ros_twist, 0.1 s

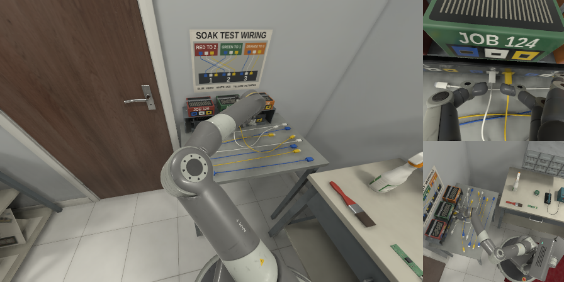R 744 270 78, 58 27 -77, 46 -89 4, 23, tips 0 -23 158, 30 123 158, 0 23 160, -30 122 159. Base. Head 17 41. Camera 37 208 558, 71 20 -67, 28 -96 2

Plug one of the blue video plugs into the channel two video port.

twist: {linear: {x: -0.121, y: -0.024, z: 0.091}, angular: {x: -0.04, y: -0.03, z: 0.64}}
gripper: {position: 0.021}
thumb: {thumb_x: 0.000, thumb_y: 0.000, thumb_z: 0.000}
index: {index_x: 0.000, index_y: 0.000, index_z: 0.000}
middle: {middle_x: 0.000, middle_y: 0.000, middle_z: 0.000}
ring: {ring_x: 0.000, ring_y: 0.000, ring_z: 0.000}
cmd_vel: {linear: {x: 0.000, y: 0.000}, angular: {z: 0.00}}
head: {pan: 0.00, tilt: 0.00}
